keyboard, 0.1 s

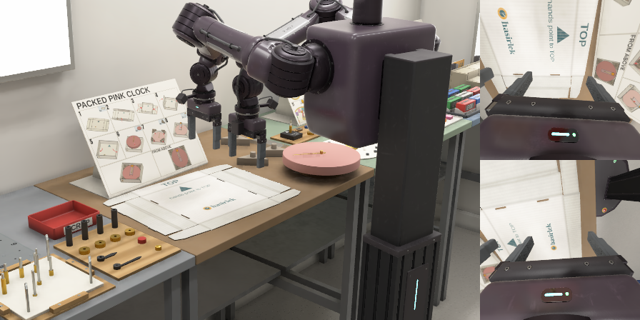R 24 661 1887, -1 100 0, 64 0 -77, 110. L -102 660 2040, -1 100 0, -64 -1 77, 110. Base. Camera 802, 0 33 94, 100 -1 0

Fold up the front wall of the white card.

R> a3 f1 L> a3 f1 B 4 6 1.7
